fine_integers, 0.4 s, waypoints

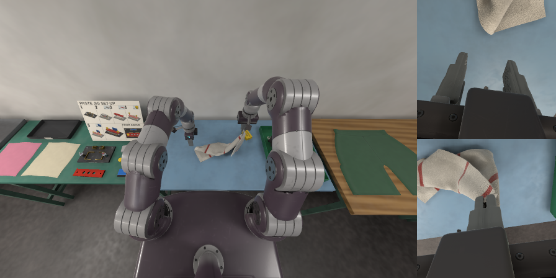R 503 -195 263, 6 0 -100, -1 -100 0, 3. L 515 111 124, 0 0 -100, -100 1 0, 50. Base. Head 0 56. Camera 14 1 876, 56 0 -83, 0 -100 0
50268,-19453,26268,-31369,139,-981,267,51479,11149,12356,22073,-22289,21,4957,0,0,0,7,9709

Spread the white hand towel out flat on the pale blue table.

50414,-19607,26232,-31367,133,-969,0,51555,11070,12321,22086,-22276,3,4957,-12,96,1,17,9723
